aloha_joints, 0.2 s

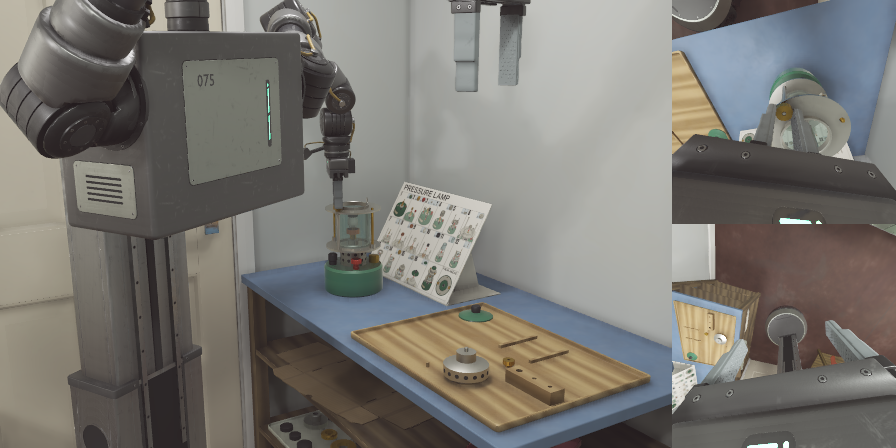R joints 140 -1 -129 69 -77 60 149, 555 -103 606, 0 0 -100, 0 -100 0, 110. L joints 60 135 -124 85 -34 25 83, -152 740 249, 1 0 -100, -60 80 0, 23. Torso joints 892. Base. Camera 832 -853 639, -51 83 -23, 85 52 -2
[1.045, 2.356, -2.160, 1.490, -0.602, 0.435, 1.451, 0.21, 2.440, -0.016, -2.251, 1.204, -1.344, 1.041, 2.596, 1.00, 0.892, 0.000, 0.000, 0.000]

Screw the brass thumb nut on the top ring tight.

[0.959, 2.320, -2.216, 1.511, -0.461, 0.455, 1.017, 0.19, 2.440, -0.016, -2.251, 1.203, -1.344, 1.042, 2.595, 1.00, 0.892, 0.000, 0.000, 0.000]
